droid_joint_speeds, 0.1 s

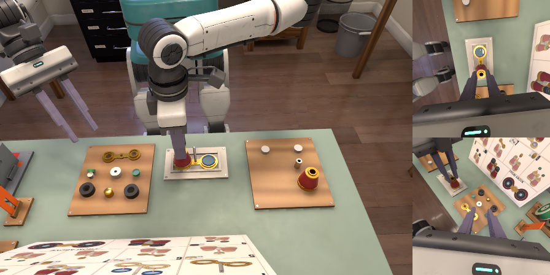R joints 18 48 -12 129 -120 84 4, 464 -209 117, 49 38 -79, 62 -79 0, 35. L joints 80 7 -82 73 -102 94 154, 498 -6 68, 0 0 -100, 100 -2 0, 26. Torso joints 340. Base. Camera 890 24 559, -64 5 -76, 11 99 -3

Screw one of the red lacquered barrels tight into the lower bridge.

[0.00, 0.00, 0.00, 0.00, 0.00, 0.00, 0.00, 0.73, 0.00, 0.00, 0.00, 0.00, 0.00, 0.00, 0.02, 0.80, 0.000, 0.000, 0.000, 0.00]
